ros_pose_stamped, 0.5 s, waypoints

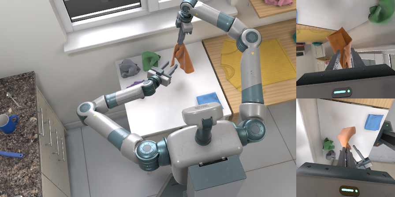R 692 -79 1132, -1 18 -98, -100 1 2, 5. L 647 -15 1000, 67 -67 -32, 71 71 0, 45. Base. Camera -485 254 2536, 52 -5 -85, -22 -97 -8
right_pose: {position: {x: 0.6920, y: -0.0789, z: 1.1316}, orientation: {x: -0.699, y: 0.710, z: 0.067, w: 0.057}}
right_gripper: {position: 0.0048}
left_pose: {position: {x: 0.6473, y: -0.0149, z: 1.0003}, orientation: {x: 0.309, y: 0.750, z: -0.225, w: 0.540}}
left_gripper: {position: 0.0447}
base: {forward: 0.0000, left: 0.0000, turn_left: 0.000}

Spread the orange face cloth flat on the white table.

right_pose: {position: {x: 0.6918, y: -0.0786, z: 1.1319}, orientation: {x: -0.698, y: 0.711, z: 0.067, w: 0.057}}
right_gripper: {position: 0.0049}
left_pose: {position: {x: 0.6538, y: -0.0216, z: 0.9975}, orientation: {x: 0.308, y: 0.750, z: -0.224, w: 0.541}}
